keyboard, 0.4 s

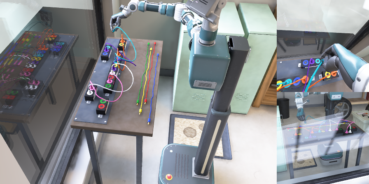R -166 920 1609, -25 91 -33, -80 0 59, 0, tips 3 41 121, 21 55 124, 6 45 63, -10 43 55, -22 42 51. Base. Camera 1120, 0 69 73, 100 0 0

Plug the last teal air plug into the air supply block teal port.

> a44 f62 w15 k10 e6 j9 thumb 2 1 1 index 0 -2 -1
